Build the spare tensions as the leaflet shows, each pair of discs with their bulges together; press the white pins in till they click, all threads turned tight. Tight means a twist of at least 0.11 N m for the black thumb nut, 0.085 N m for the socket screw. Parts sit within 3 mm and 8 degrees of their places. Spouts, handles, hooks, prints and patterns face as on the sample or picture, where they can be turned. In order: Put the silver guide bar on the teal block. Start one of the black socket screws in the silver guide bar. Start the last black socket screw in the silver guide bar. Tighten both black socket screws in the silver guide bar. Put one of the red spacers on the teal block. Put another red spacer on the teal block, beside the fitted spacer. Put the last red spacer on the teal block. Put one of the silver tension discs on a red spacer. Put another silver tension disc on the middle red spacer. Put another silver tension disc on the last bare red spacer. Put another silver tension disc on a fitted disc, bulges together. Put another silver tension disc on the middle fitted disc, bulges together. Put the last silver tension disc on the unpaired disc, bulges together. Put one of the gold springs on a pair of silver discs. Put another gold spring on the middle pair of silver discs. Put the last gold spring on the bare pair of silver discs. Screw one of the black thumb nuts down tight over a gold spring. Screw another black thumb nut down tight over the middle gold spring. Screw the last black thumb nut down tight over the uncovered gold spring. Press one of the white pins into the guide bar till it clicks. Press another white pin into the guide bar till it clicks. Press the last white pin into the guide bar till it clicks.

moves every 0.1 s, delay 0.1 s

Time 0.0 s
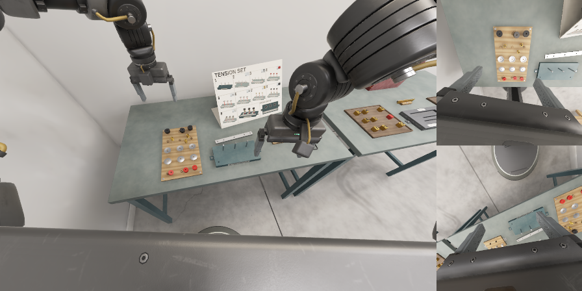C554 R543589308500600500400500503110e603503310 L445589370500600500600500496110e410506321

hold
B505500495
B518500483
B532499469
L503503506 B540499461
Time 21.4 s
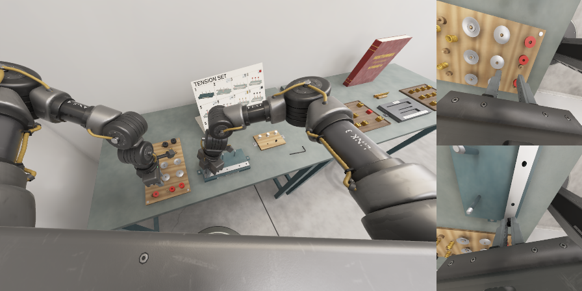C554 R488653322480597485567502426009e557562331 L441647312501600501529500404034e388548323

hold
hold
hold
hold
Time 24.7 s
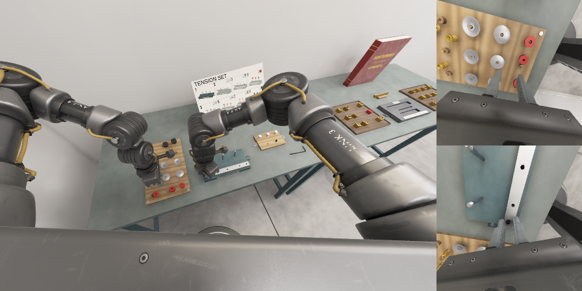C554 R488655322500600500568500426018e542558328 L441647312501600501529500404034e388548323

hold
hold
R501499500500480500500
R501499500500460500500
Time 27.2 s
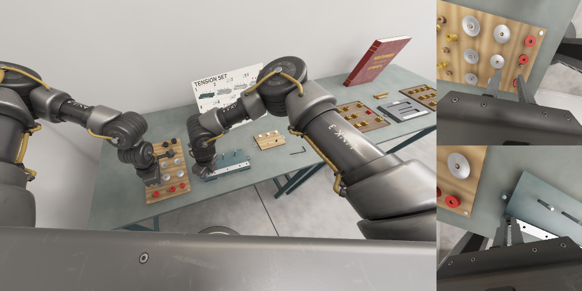C554 R488655323500600500556500583009e538550328 L441647313501600501529500404034e388548323

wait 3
R501499501
R501497501
R501497501499500499500
R500500500500500500500
hold
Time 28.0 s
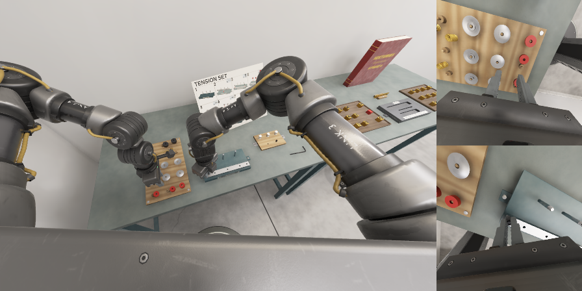C554 R489655322501600498556501583009e538549327 L441647312501600501529500404034e388548323

hold
hold
hold
hold
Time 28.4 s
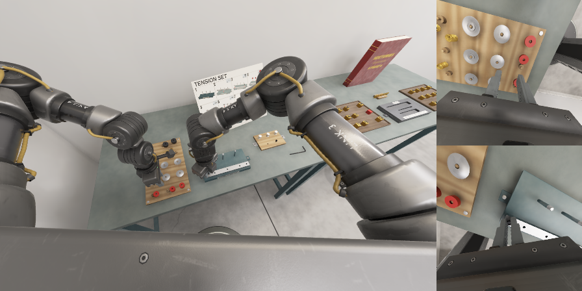C554 R488655323500600499556500583009e538550327 L441647313501600501529500404034e388548323

R500500500500518500500
R501500500500536500500
R501500500500544500500
R500500500500544500500
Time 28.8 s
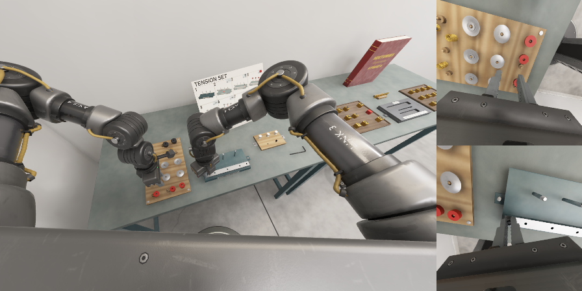C554 R488655323500600499580501560009e540552328 L441647313501600501529500404034e388548323

R500500500500545500500
R500500500500545500500
R500500500500544500500e503509500
R500500500500544500500
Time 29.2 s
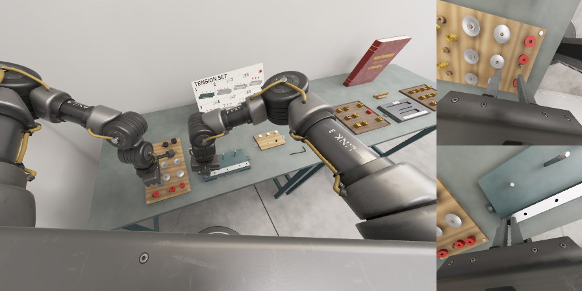C554 R488655323499600499600501499009e542558328 L441647313501600501529500404034e388548323

R500500500500545500500
R500500500500545500500
R500500500500544500500e501507500
R500500500500545500500e501498501
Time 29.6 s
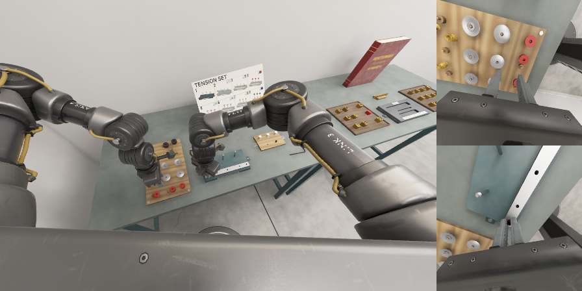C554 R489656322499600500579501439009e544563328 L441648313501600501529500404034e388549323

R500500500500545500500
R500500500500542500500e499496500
R500500500500532500500
R500500500500522500500
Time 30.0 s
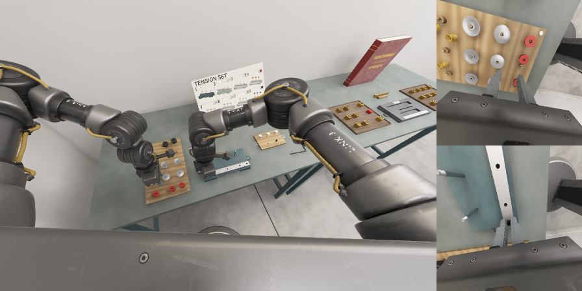C554 R489655322499600500529501404009e544562329 L441647313501600501529500404034e388548323

R500500500500516500500
R500500500500515501500e500502500
R500500500500514501500
R500500500500513500500
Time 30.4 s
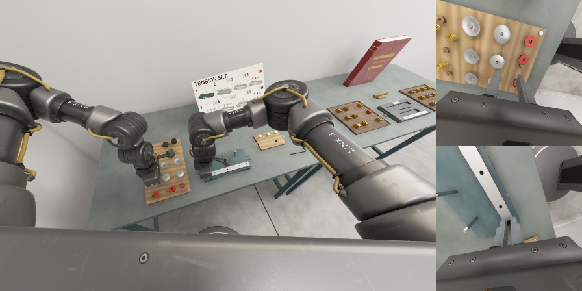C554 R489655322499600501504501400009e544563328 L441647313501600501529500404034e388549323

R500500500500509500500
hold
hold
R500500500500500500514
